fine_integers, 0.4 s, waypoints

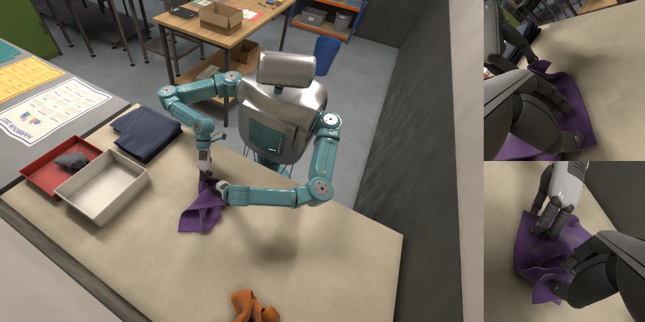R 503 -106 848, 0 0 -100, 86 51 0, 3, tips 17 40 122, 21 58 124, 4 59 124. L 536 17 821, 0 -1 -100, 34 94 -1, 30, tips 15 -24 124, 21 -69 125, 4 -69 125. Base. Camera 923 282 1684, -55 -29 -79, -54 84 7
50325,-10626,84784,-15522,-27297,-63,312,1664,4044,12228,2073,5779,12434,376,5933,12396,53602,1726,82117,5382,30950,-181,2971,1525,-2439,12444,2094,-6898,12519,425,-6924,12523,0,0,0

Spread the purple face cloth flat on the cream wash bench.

50325,-10627,84788,-15525,-27298,-64,0,1752,5278,11734,1997,4865,12121,408,5488,12207,53607,1715,81581,5375,30951,-175,2953,1514,-2453,12445,2097,-6890,12521,420,-6954,12516,0,10,1
